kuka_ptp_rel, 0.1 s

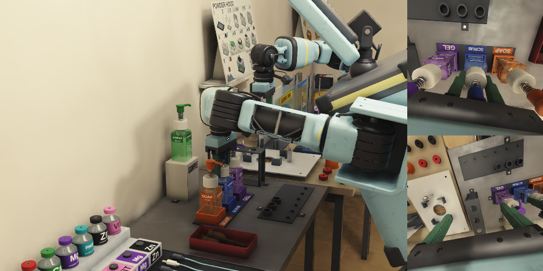R joints 144 55 -105 109 -73 92 -127, 468 -282 1036, 0 0 -100, 0 100 0, 110. L joints 126 0 -106 71 104 -77 59, 530 -52 911, 0 -2 -100, 18 98 -2, 43. Torso joints 403. Base. Camera -62 1424 1491, 39 -88 -28, -92 -40 -2

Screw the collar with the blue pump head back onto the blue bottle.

R: PTP_REL {A1 0.02, A2 -0.05, A3 0.01, A4 -0.03, A5 0.02, A6 0.02, A7 0.02}
L: PTP_REL {A1 -0.82, A2 0.30, A3 1.29, A4 -0.03, A5 -1.22, A6 -0.80, A7 -11.59}
L: GRIP(36.2)
